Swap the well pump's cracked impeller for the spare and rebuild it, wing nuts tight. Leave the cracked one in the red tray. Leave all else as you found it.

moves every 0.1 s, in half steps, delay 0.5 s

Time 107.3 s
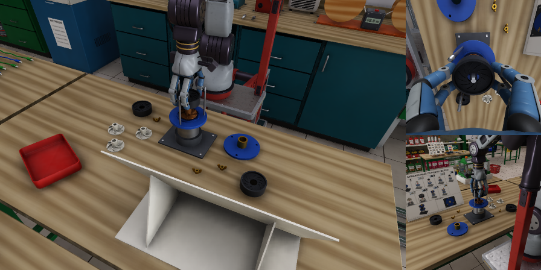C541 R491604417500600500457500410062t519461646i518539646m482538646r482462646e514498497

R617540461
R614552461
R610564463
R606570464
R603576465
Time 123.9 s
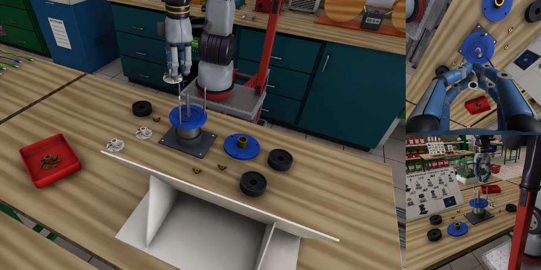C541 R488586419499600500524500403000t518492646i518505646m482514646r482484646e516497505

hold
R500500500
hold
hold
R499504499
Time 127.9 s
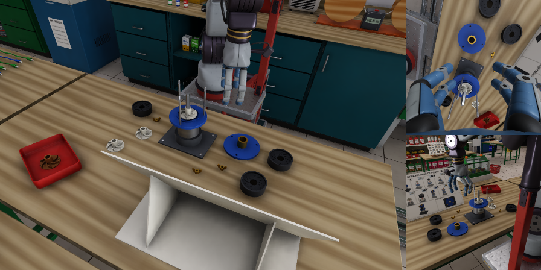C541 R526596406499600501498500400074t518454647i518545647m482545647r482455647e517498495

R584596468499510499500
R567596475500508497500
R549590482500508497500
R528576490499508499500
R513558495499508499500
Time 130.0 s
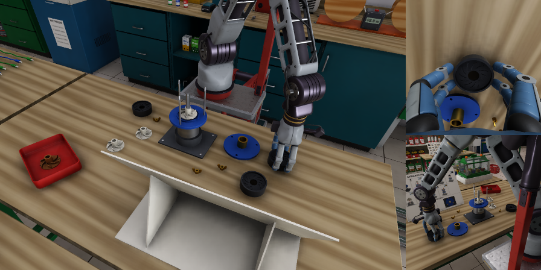C541 R566645392500600500481500402069t518457647i518542647m482542647r482458647e540515452

R500500500t500516497
R500492500i500475495
R500482500
R500470500500502500500
R497460500500504500500
R486442503500506500500
R472426510500508500500
R454410515500508500500
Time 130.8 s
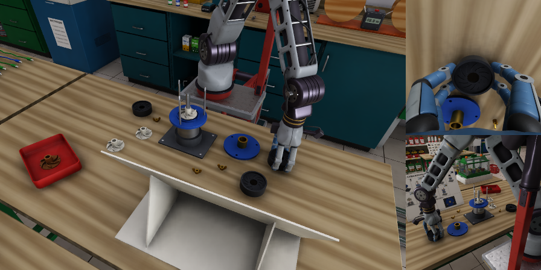C541 R566645392500600500481500402061t519461646i518538646m482538646r482461646e540515452

R439404520500508500500
R426404524500508500500
R419408529500508500500
R413414529501508501500
R409418531501508501500
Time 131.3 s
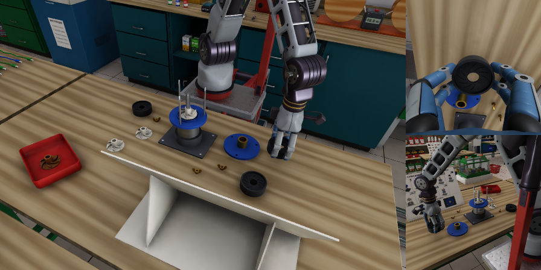C541 R562631393500600500477500403061t519461646i518538646m482538646r482461646e535510459

R405422529501508501500
R402426532501508501500
R399432533500506503500
R395436534500506503500
R392444534501508501500
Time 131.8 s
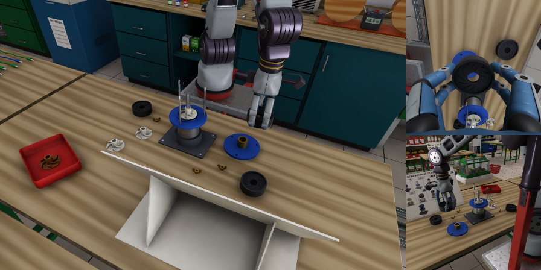C541 R542607400501600500470500405061t519461646i518538646m482538646r482461646e523501479

R390454534501508501500
R391474536501508501500
R398498534501508501500
R423538524501506501500
R454572515500506503500
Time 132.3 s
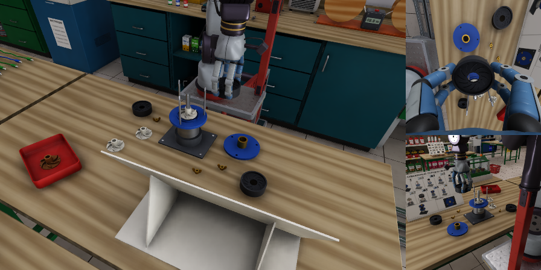C541 R517589408501600499464500407061t519461646i518538646m482538646r482461646e517498497

R479598505
R493602502
R500586500
R501562501
R500544500
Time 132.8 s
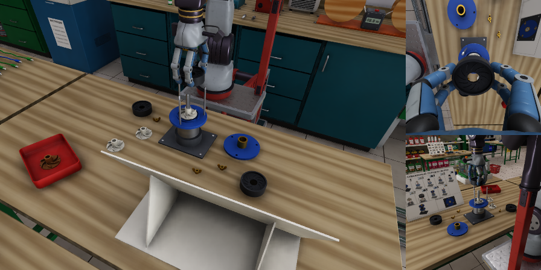C541 R493589416501600500458500409061t519461646i518538646m482538646r482461646e516497504

R500532500
R500516500
hold
R500500500
hold
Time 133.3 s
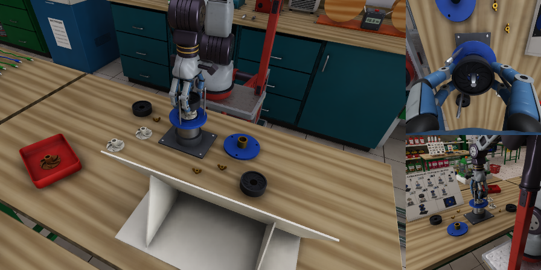C541 R492610417500600500457500410061t519461646i518538646m482538646r482461646e514498495

hold
R500502500
R500506500
R500512500
R500514500
R499516499
R500514500
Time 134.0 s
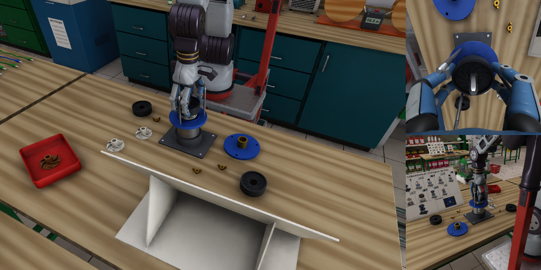C541 R492613417500600500457500410061t519461646i518538646m482538646r482461646e513498492

R500512500
R499506501
R499502499
hold
R501500499
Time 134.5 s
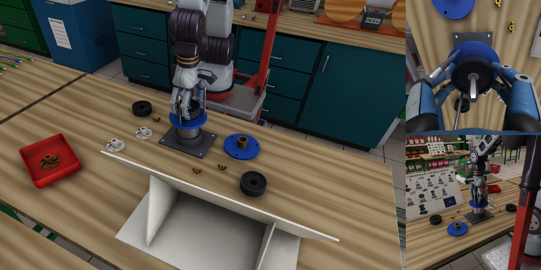C541 R491617417500600500457500410061t519461646i518538646m482538646r482461646e512498491

R503502500
R501502501
hold
R499500501
R500502500
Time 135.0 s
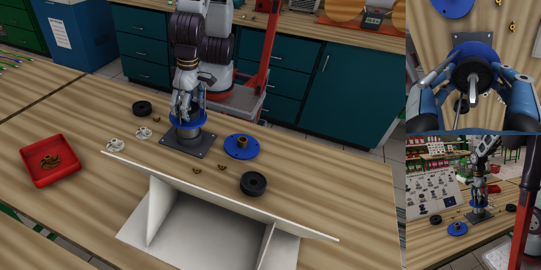C541 R491618416500600500457500410061t519461646i518538646m482538646r482461646e512499489

hold
hold
Rt499512499i501481497m501482497r501519497
Rt500504499i500493499m500494499r500507499
Rt500499500i500501500m500501500r500499500
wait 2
Rt500499500i500501500m500501500r500499500
R500498500t500498500i500502500m500502500r500498500
R500482500t500494500i500506500m500506500r500494500
R500458500t500494500i500507500m500507500r500494500
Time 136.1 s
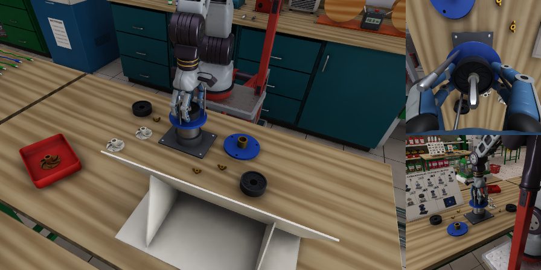C541 R492618417500600500457500410064t519460646i518540646m482539646r482460646e512499489

R499432499i500505500
R499412499t500503500i500497500m500497500r500503500
R497398500t500508500i500492500m500492500r500508500
R491396498500502500500t500511500i500489500m500489500r500511500
R460418490500506500500t500511500i500488500m500488500r500511500
R426448480503508500500t500511500i500488500m500488500r500511500
R396480475503508500500t500511500i500488500m500488500r500512500
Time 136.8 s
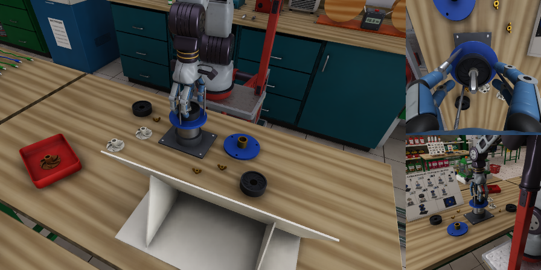C541 R492611417500600500457500410078t519453646i518547646m482546646r482454646e513498494

R384502472500508500500t500507500i500493500m500493500r500507500
R381524472500510500500t500505499i500493499m500493499r500507499
R384540472501510501500t500501500i500499500m500499500r500500501
R390558472500510503500t500503500i500497500m500497500r500503500
R398572475500508503500t500503500i500494499m500495499r500505499
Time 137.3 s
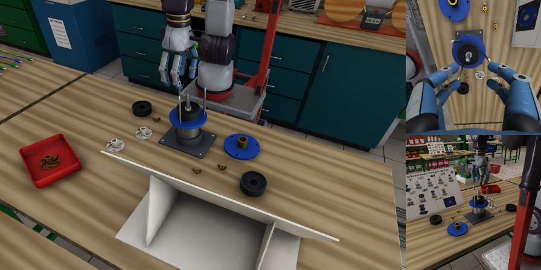C541 R484588415500600500454500411049t519468646i518533647m482532646r482467646e514498500

R411590478499508501500t500510497i500484495m500485495r500516495
R424600482499508501500t500500501i500500501m500500501r500501501
R441610487499510501500t500498501i500505502
R456616489500510503500
R471610493499510501500
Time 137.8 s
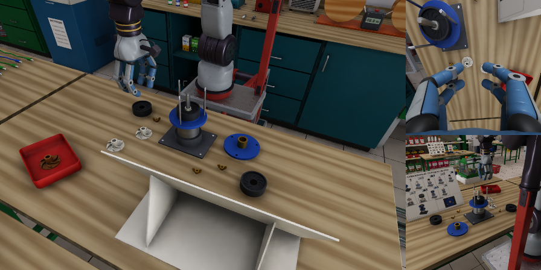C541 R454595408501600500447501415033t519476646i518524646m482524646r482475646e502501483

R484596496499508501500i500501500m500501500r500499500
R493574499499508501500
R499556499499506501500
R500530500500504500500
hold
